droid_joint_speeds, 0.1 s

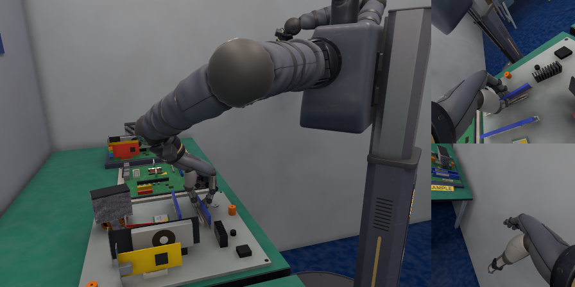R joints 4 126 1 122 101 -44 39, 461 -353 293, 0 0 -100, 100 0 0, 96, tips 15 -12 123, 21 106 124, 4 106 125, -13 107 122, -28 104 102. L joints 77 100 -103 115 117 -80 -117, 242 412 36, 1 0 -100, 54 84 0, 4, tips 15 -36 125, 24 -55 126, 6 -56 125, -10 -40 66, -22 -39 59. Torso joints 663. Base. Camera -202 921 388, 59 -76 -29, -80 -60 -3

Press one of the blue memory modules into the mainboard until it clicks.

[-0.02, 0.01, 0.01, 0.00, 0.00, 0.00, 0.01, 0.00, 0.000, 0.000, 0.000, 0.000, 0.000, 0.000, 0.000, 0.000, 0.000, 0.000, 0.000, 0.000, 0.000, 0.000, 0.000, 0.00, -0.01, 0.00, -0.01, 0.00, 0.00, -0.01, 1.00, 0.000, 0.000, 0.000, -0.011, -0.028, -0.011, 0.000, -0.039, -0.012, 0.000, 0.000, 0.000, 0.000, 0.000, 0.000, 0.000, 0.000, 0.000, 0.00]
